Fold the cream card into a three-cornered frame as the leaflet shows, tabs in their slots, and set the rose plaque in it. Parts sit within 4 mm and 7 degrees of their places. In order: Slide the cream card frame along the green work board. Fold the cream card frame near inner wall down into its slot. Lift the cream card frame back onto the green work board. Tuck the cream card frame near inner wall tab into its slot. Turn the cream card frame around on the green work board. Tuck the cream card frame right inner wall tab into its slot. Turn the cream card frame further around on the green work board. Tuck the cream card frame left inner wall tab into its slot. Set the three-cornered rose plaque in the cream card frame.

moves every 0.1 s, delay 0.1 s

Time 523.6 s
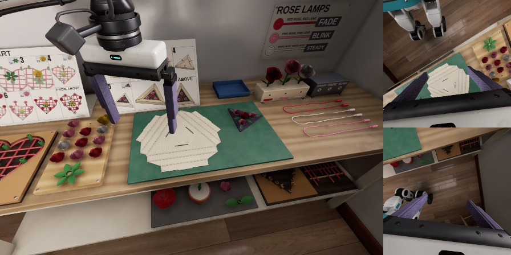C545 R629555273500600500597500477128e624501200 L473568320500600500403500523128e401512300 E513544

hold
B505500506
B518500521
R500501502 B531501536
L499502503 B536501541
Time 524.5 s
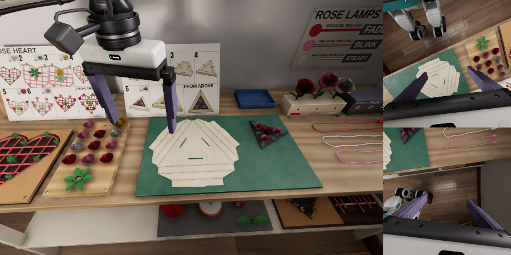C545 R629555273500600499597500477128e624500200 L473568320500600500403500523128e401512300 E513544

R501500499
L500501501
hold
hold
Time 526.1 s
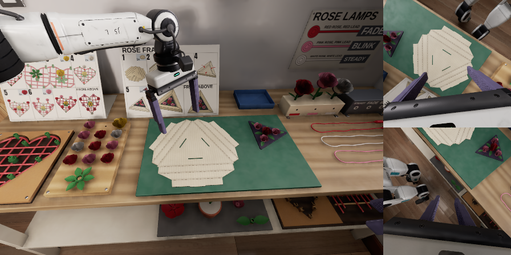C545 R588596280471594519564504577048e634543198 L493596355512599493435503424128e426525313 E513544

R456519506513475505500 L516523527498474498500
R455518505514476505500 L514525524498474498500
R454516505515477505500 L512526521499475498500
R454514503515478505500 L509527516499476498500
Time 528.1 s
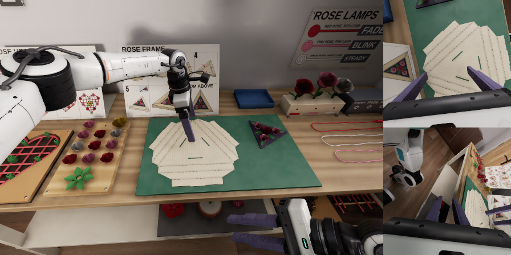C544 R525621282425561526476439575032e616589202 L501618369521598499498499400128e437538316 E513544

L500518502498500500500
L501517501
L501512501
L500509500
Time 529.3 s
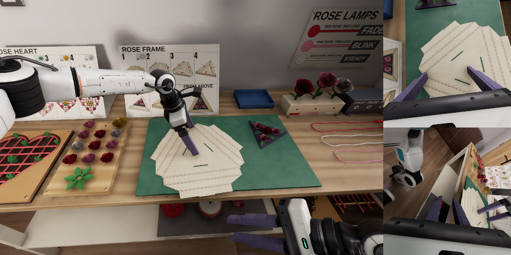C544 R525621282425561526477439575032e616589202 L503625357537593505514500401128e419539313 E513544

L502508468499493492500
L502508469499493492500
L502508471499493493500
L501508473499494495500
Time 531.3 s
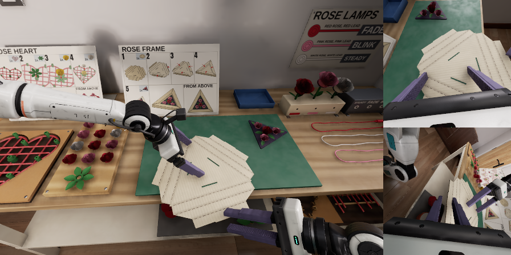C544 R523625291422554533479429567032e612593202 L503624338552584516529500404128e402538306 E513544

R496493512
R498487508
R499483506
R499482505
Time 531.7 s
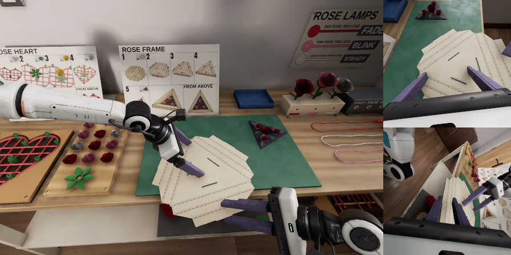C544 R522620294422554533479429567032e611595207 L503624338552584516529500404128e402538306 E513544

R499489503
hold
hold
R500500501500500500494
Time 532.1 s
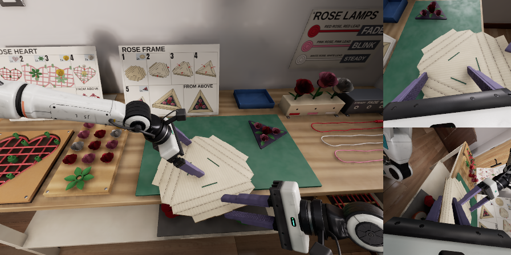C544 R522618294423554533479429567032e611594208 L503624338552584516529500404128e402538306 E513544

hold
R500500501500500500494
hold
R500500500500500500494
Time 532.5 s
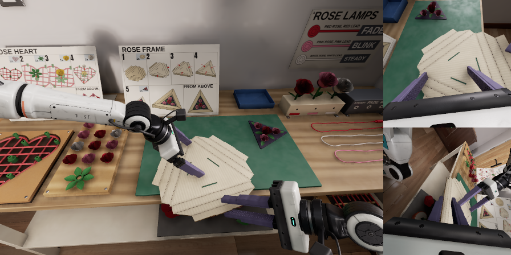C544 R522618294423554533479429567026e611594208 L503624338552584516529500404128e402538306 E513544

hold
hold
hold
R500500501500500501494
hold
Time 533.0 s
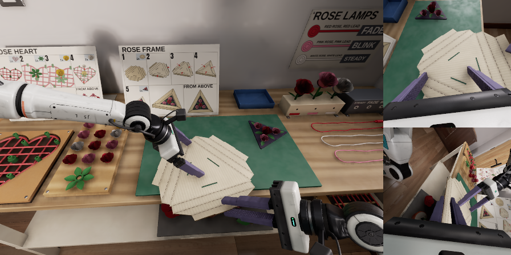C544 R522618294422554532479429567015e611594208 L503624338552584516529500404128e402538306 E513544

R500500501500500500495
hold
R500500501500500500497
hold
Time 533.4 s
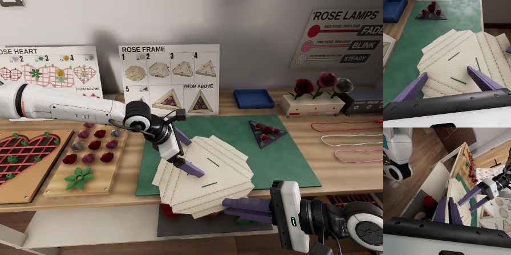C544 R522618294422554532479429567003e611594208 L503624338552584516529500404128e402538306 E513544

R499500501499501500497
R498497504493500498500
R498494507487500495500
R497493508484500495504
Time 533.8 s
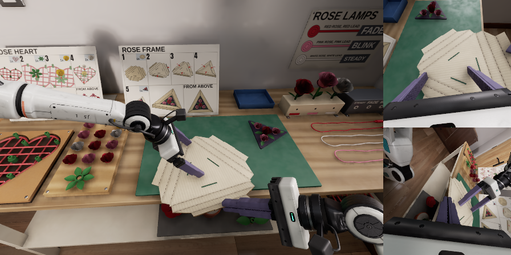C544 R521616295424559526477437574002e611594216 L503624338552584516529500404128e402538306 E513544

R497494509483500494500
R497494509483500494500
R497495509483500494500
R497495509484500495500
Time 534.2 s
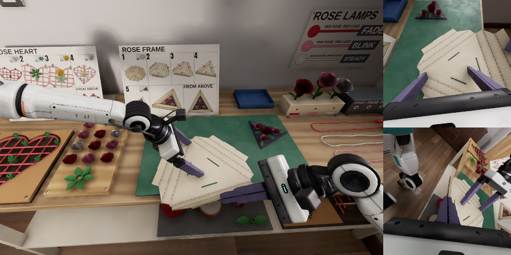C544 R520613299430571507472464589002e607593234 L503624338552584516529500404128e402538306 E513544

R497495509484500495500
R497496509483500494500
R497497509483500494500
R497498510483500494500
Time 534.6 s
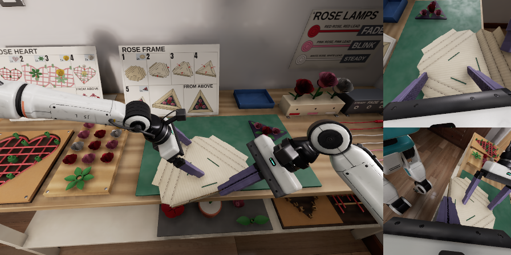C544 R519611302435576490470487595002e601588251 L503624338552584516529500404128e402538306 E513544

R497499511484500494500
R497499510484500494500
R497500510484500494500e482483528
R496499510484500494500e484478528
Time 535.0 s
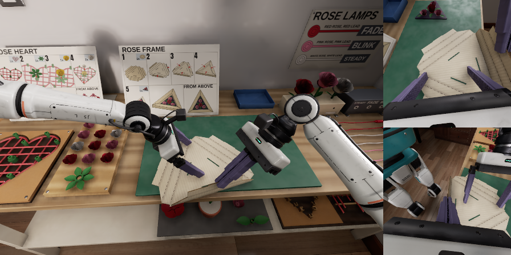C544 R518610307442575468470517594002e593582264 L503624338552584516529500404128e402538306 E513544

R497499509484500494500e484476526
R497500507484500495500e484477522
R499501504485500495500e484479520
R499502502485500495500e481481518
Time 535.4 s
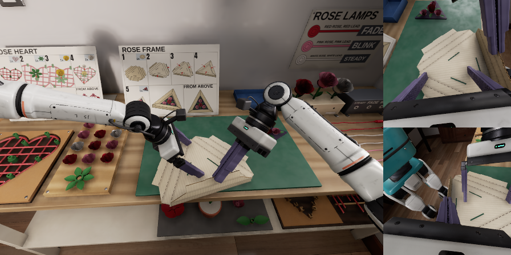C544 R517610309447570452472540588002e585572275 L503624338552584516529500404128e402538306 E513544

R500503500485500494500e479483516
R501507497487500495500e482488512
R502512494489500496500e486496506
R502518493493500497500
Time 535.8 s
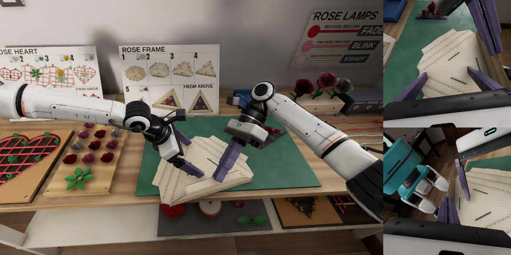C544 R518611308451561437475559577002e577566281 L503624338552584516529500404128e402538306 E513544

R502522495498500498500
R502519494
R502508492e513504495
R503503491e514500497
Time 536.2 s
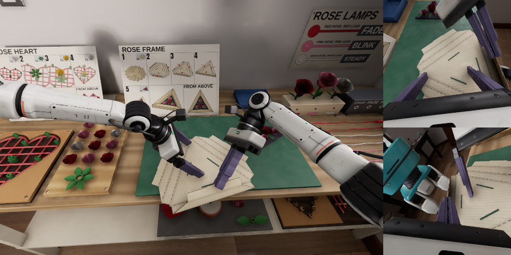C544 R518616305452560436476561575002e578569279 L503624338552584516529500404128e402538306 E513544

R503503491e512501496
R503504491e511503495
R502506492
R502507492501499500500
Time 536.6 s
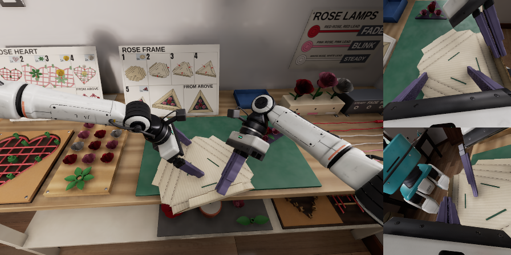C544 R520617302452560437476561576002e583569277 L503624338552584516529500404128e402538306 E513544

R502506492502499500500
R502502495508500502500
R500498499513500504500
R500495501515500504500
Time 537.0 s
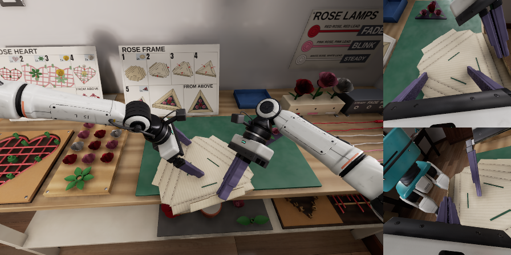C544 R520617300450566444474550583002e591571272 L503624338552584516529500404128e402538306 E513544

R500494502514500504500
R500497501509499503500
hold
hold
